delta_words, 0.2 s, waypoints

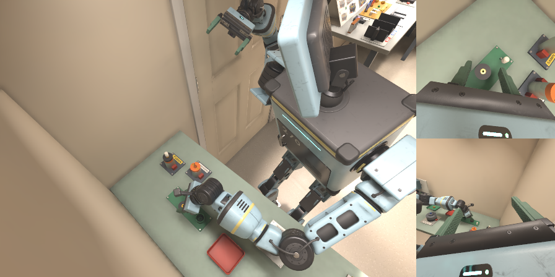R 15 478 742, -54 7 -84, -77 -44 46, 110. L -180 924 341, -60 79 12, 20 0 98, 60. Camera 1841, -7 82 57, 100 8 0

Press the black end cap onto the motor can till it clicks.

R right 0 L down 5 near 1 tipaway 0
